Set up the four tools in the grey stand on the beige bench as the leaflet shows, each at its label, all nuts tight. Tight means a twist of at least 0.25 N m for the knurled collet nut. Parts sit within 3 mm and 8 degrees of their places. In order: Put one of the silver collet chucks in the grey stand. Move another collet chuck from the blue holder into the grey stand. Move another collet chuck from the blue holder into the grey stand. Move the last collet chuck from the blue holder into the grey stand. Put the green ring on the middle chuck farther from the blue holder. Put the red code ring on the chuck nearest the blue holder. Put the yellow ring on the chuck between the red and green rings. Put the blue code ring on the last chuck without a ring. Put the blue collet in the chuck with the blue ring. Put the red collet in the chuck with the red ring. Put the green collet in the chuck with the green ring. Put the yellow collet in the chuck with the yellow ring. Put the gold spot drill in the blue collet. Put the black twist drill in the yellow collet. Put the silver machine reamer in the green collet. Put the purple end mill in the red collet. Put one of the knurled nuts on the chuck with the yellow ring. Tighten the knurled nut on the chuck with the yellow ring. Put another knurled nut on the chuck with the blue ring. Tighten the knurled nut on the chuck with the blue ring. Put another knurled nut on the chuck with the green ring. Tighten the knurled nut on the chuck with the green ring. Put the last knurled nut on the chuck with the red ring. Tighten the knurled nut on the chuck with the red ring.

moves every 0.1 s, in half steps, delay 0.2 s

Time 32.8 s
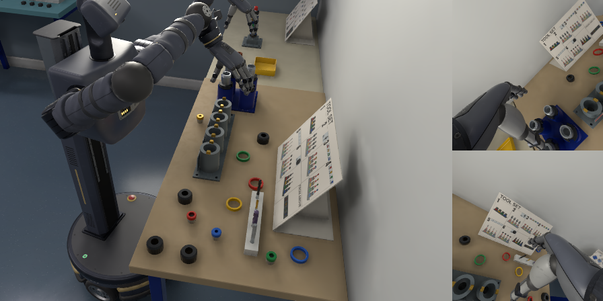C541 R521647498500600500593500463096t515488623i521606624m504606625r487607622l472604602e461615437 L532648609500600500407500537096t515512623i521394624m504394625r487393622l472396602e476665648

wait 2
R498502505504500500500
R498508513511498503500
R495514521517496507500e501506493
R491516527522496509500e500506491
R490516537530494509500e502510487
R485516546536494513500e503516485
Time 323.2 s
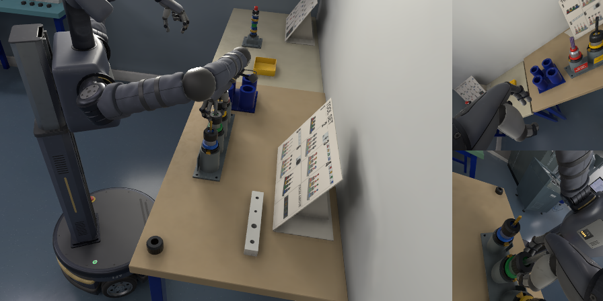C541 R511695525500600500406500467042t515518624i524576625m506575625r490540563l479540557e497635471 L464664638500600500400500495046t515484624i524423625m506422625r490460566l479461559e374646673

R499500498502606499500l501500498e482510422
R499500498502606499500i498488498r500500497l500500498e479532407
R499500498500606500500t503523495l500500498
R500500500500606500500r500501497l500500498
R500500500500606500500
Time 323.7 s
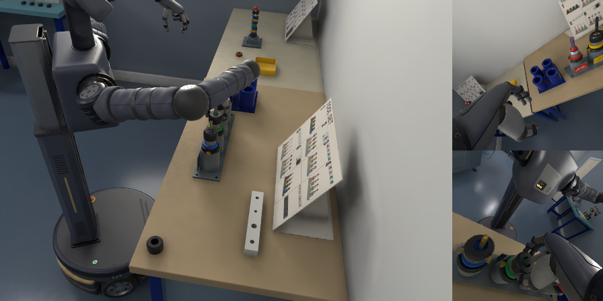C541 R511695525500600500415500553042t514518624i524575625m505575625r490540560l479540554e491640450 L464663637500600500400500495046t515484624i524423625m506422625r490460566l479461559e374646673

R499500498501606497500r500501498l500501498e444494423
R499500498499604498500
R498500501500596500500e449476454
R498500501502586499500m501490498r500501499l500501499
R498500501500578500500
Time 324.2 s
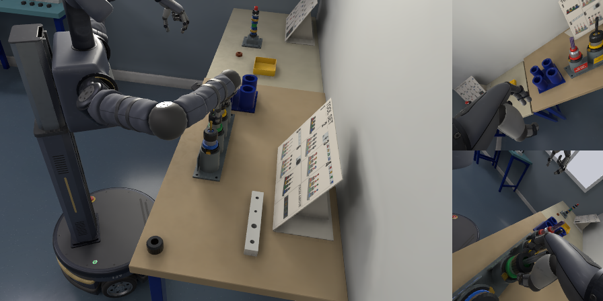C541 R511696525500600500497500600042t514517624i524575625m505574625r490541557l478541552e478638432 L464663637500600500400500495046t515484624i524423625m506422625r490460566l479461559e374646673

R498500501499572498500e471450501
R498500501497568499500e481456507
R498500501497568499500e497480508
R498500501497570499500e513498511
R498500501497572499500t506524495m500489497r499501499e525506518
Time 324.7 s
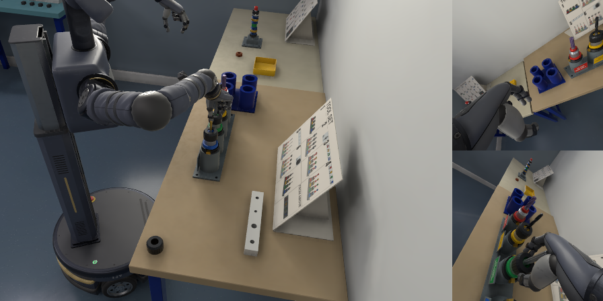C541 R511696525499600500561500579042t513517624i524574625m506575625r490542556l478542551e472629430 L464663638500600500400500495046t515484624i524423625m506422625r490460566l479461559e375646673

R498500501497578499500e538508534
R498500501497592499500e550498557
R498500501497604499500
R499500503497608499500
R499500503496608500500e538452616
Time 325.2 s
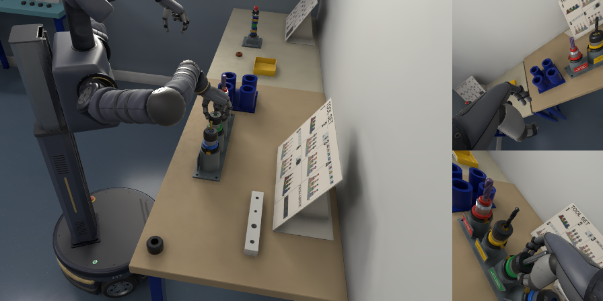C541 R511696524500600501599500510042t514518624i524575625m506575625r490543556l478542551e482629442 L464663637500600500400500495046t515484624i524423625m506422625r490460566l479461559e374646673

R499500503496606502500
R499500503496598502500e519470601
R499500503497576499500
R499500503497550499500t507523495e505486549
R500500500498526501500
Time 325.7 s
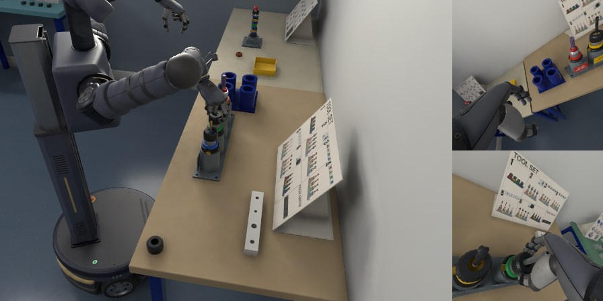C541 R511696525501600501570500428042t512518624i524575626m507576625r490543556l478542551e488620467 L464663638500600500400500495046t515484624i524423625m506422625r490460566l479461559e375646673

Rt510522495m499487496
hold
Rt511523495
R498500501499510503500t511531491i497484496m499484495
R498500501499536503500t511538487i497480494m499480493
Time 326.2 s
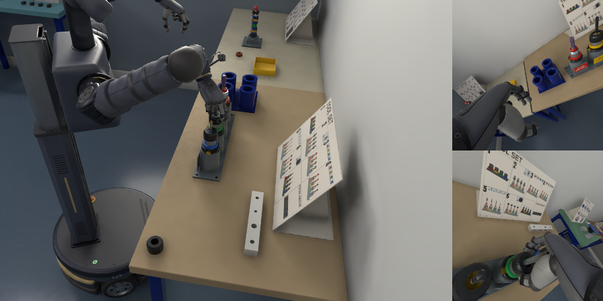C541 R511696525501600500562500421042t512518624i525575626m507575625r490543556l478542551e489619470 L464663637500600500400500495046t515484624i524423625m506422625r490460566l479461559e374646673

R500500500500556500500t511539486i496479494
R498500501500564500500
R498500501500556500500
R497500499500530500500
Rt518538487m498479493
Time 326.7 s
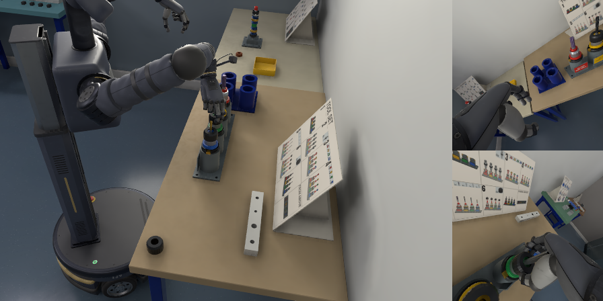C541 R511696525500600500522500402040t507520624i525574625m507576625r490543556l478542551e491620477 L464663638500600500400500495046t515484624i524423625m506422625r490460566l479461559e374646673

Rt520539486
hold
Rt512525494i498487497m500487496
R500500500500500500500t501504500i500498500m501498500
R500500500500496500500t498499500i500501500m501502500
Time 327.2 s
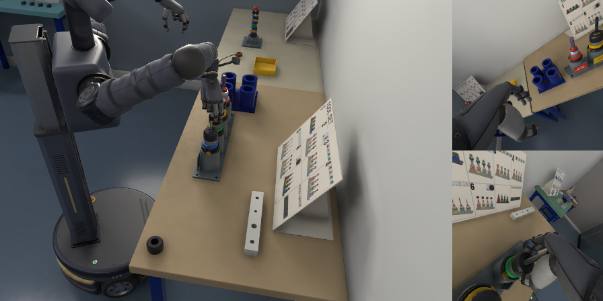C541 R511696525500600500521500402041t510519624i525575625m506575625r490543556l478542551e491621477 L464663637500600500400500495046t515484624i524423625m506422625r490460566l479461559e374646673

R500500500500492500500t499498500i500502500m500503500
R500500500500488500500t500497500i500503500m500504500e495494498
R500498500500482500500t501493499i500506500m500506500r500499501l500499501
R500498500500468500500t504490500i499510500m500508500r500499502l500500503
R500498500500442500500t505494500i499506500m499504500r500500505l500499504
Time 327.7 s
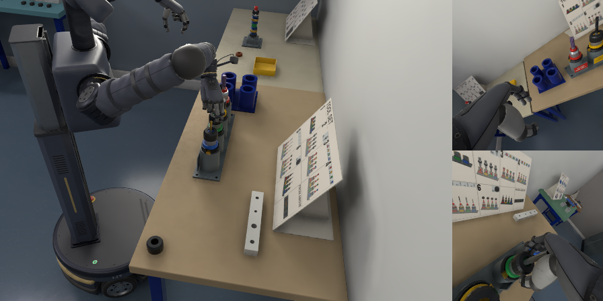C541 R511696525500600500531500405050t508514624i525579625m507581625r490543556l478542551e490620476 L464663638500600500400500495046t515484624i524423625m506422625r490460566l479461559e375646673

R500498500500422500500i499501500r500499504l501497504
R499498498500414500500t503501500r500499506l501498505e485498440
R499500498500416500500
R497500499500420500500r500499504
R500488500500434500500r500500502l501500502
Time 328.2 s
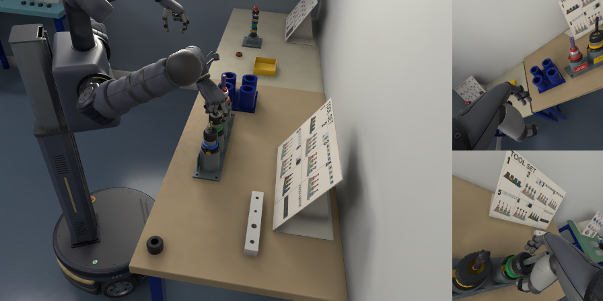C541 R511695525500600500585500447060t514509624i524584625m506585625r490541563l478539558e487620463 L464663638500600500400500495046t515484624i524423625m506422625r490460566l479461559e374646673

R500460500500458500500r500500502e475498448
R500430500500474500500e466482461
R498408501500478500500e465480462
R497398495500476500500e463486459
R494400480500472500500e460494449
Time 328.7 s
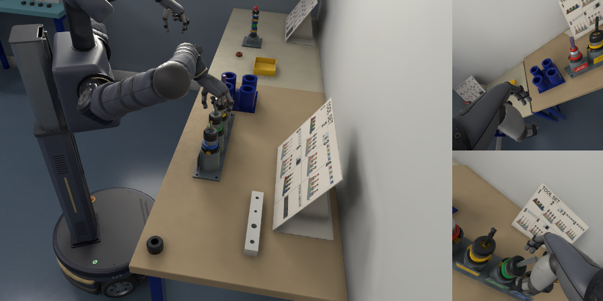C541 R510679525500600500599500488060t514509624i524584625m506585625r490541566l479539560e480619449 L464663638500600500400500495046t515484624i524423625m506422625r490460566l479461559e375646673

R489422465500470500500
R483462450500468500500
R478500435501466502500
R472526420501466502500
R467538411500466500500
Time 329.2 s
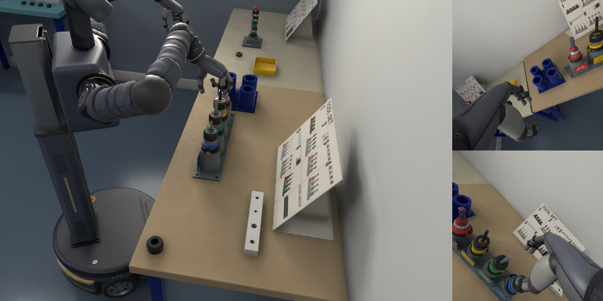C541 R507666514500600500599500515060t514509624i524584625m506585625r490541566l479539560e469626430 L464663638500600500400500495046t515484624i524423625m506422625r490460566l479461559e374646673

R465542407500468500500
R467542407500468500500
R467542407498468501500
R465542407498468501500
R465540407498466501500e415636483
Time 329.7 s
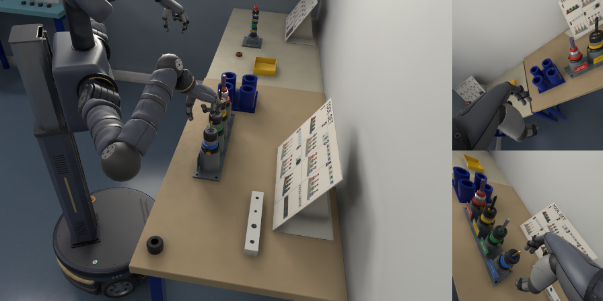C541 R498677489500600500590500544060t514509624i524584625m506585625r490541566l479539560e450661408 L464663637500600500400500495046t515484624i524423625m506422625r490460566l479461559e374646673

R466542409498466501500
R468542408498468501500
R467542407498468501500
R467540407498466501500e417554514
R467540407498466501500e417526509
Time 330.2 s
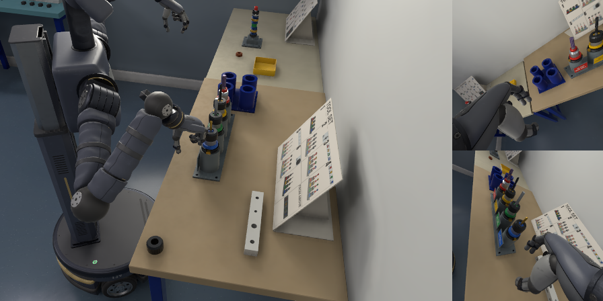C541 R488689464501600500572499570060t514509624i524584625m506585625r490541566l479539560e427694409 L464663638500600500400500495046t515484624i524423625m506422625r490460566l479461559e374646673

R466542405498468501500e420504506
R467540407498468501500e424486501
R467540407498466501500e431466497
R467540407498466501500e441454495
R467542407500468500500e452446494
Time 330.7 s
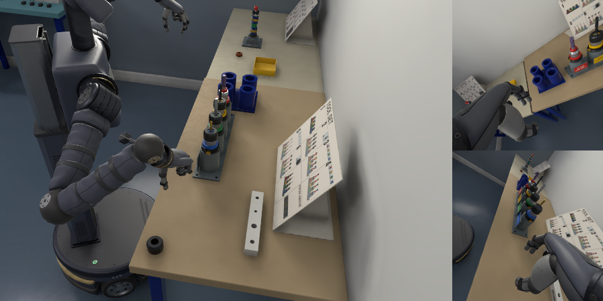C541 R479700438500600500547500588060t514509624i524584625m506585625r490541566l479539560e405694410 L464663638500600500400500495046t515484624i524423625m506422625r490460566l479461559e374646673

R471540414500466500500e464442492
R475534430498464501500e483440489
R479536443497466499500e494446489
R483552450497474499500e496458493
R485564458498482501500e497466495
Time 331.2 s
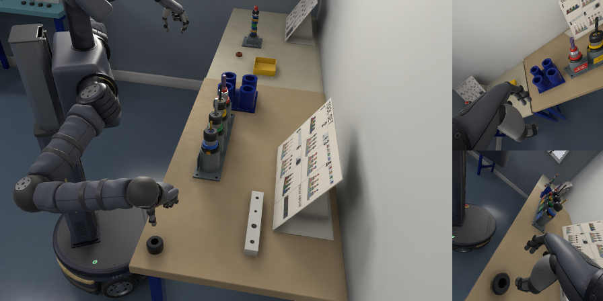C541 R471711417500600500517500599060t514509624i524584625m506585625r490541566l479539560e397679408 L464663637500600500400500495046t515484624i524423625m506422625r490460566l479461559e374646673

R491568473500484500500e503484496
R496556488500488500500
R500530496497494499500
hold
R498500501500500500500
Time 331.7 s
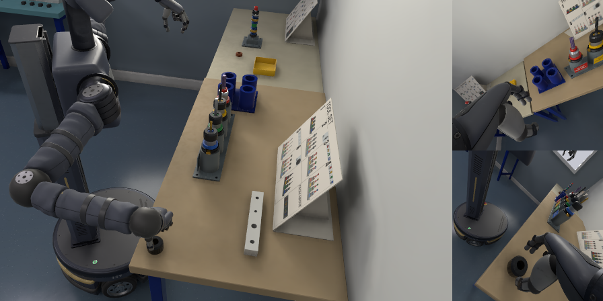C541 R469725410500600500504500600060t514509624i524584625m506585625r490541566l479539560e397675407 L464663637500600500400500495046t515484624i524423625m506422625r490460566l479461559e374646673

hold
hold
hold
R501512502
R501524502
R502528499
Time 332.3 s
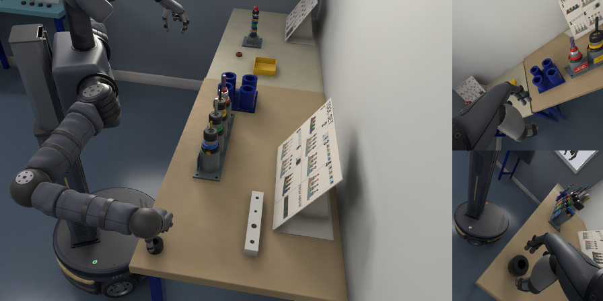C541 R469726410500600500504500600060t514509624i524584625m506585625r490541566l479539560e397676407 L464663637500600500400500495046t515484624i524423625m506422625r490460566l479461559e374646673

R502528499
R502516499
R500504500
hold
hold
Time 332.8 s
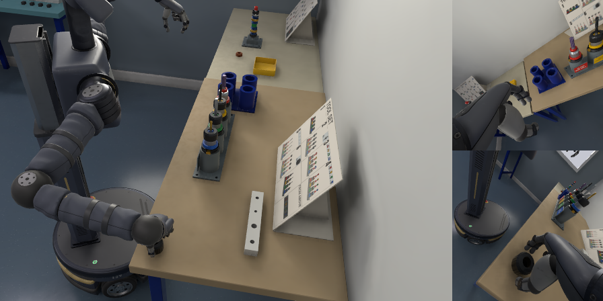C541 R469732410500600500504500600060t514509624i524584625m506585625r490541566l479539560e398676407 L464663637500600500400500495046t515484624i524423625m506422625r490460566l479461559e374646673

Rt501505501i500496500m500496500
Rt501506501i500495500m500495500
Ri500495500m500495500
Rt500504500i500495500m500495500
R500500500t500503500i500495500m500495500
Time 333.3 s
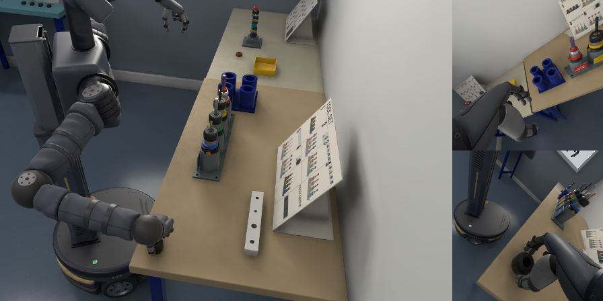C541 R469732410500600500504500600049t515515625i524579625m506580625r490541566l479539560e398676407 L464663638500600500400500495046t515484624i524423625m506422625r490460566l479461559e374646673

Rt500504500i500495500m500495500
Rt500500499i500499500m500499500
Rt500509499i499497500m500496499r500500499l500500499
Rt501518497i499493499m500492498r500500497l500500497
Rt501524495i499489498m500489497l501500497
Rr500500497
R500496500t502524495i499487498m500487497r500500497l501501497
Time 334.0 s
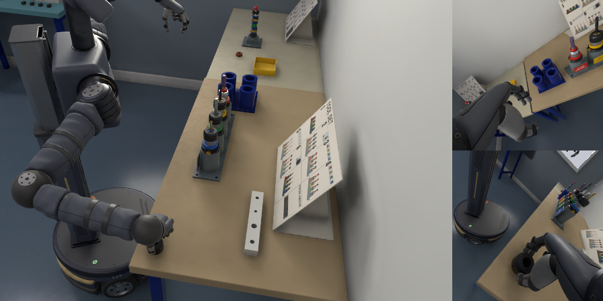C541 R469732410500600500504500600043t515517624i524576626m506576625r490541564l479539558e398676407 L464663637500600500400500495046t515484624i524423625m506422625r490460566l479461559e374646673

R501488502t502523495
R500468504r500500497l500500498
R501448511500498500500m500488496r500501497l500500498
R500436527
R503434546500498500500r500501497l500501498
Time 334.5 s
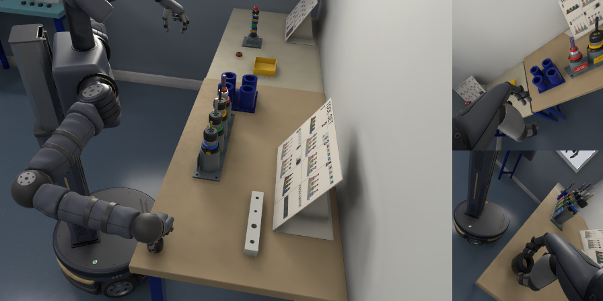C541 R469727411500600500504500600042t515518624i524575626m506575626r490540560l479540554e398675407 L464663637500600500400500495046t515484624i524423625m506422625r490460566l479461559e374646673

R506444567500492500500e502498499
R510456585500484500500e518500495
R512464593500482500500r500501499l500501499e521498493
R510466596501484502500e528498492
R509466599503486501500
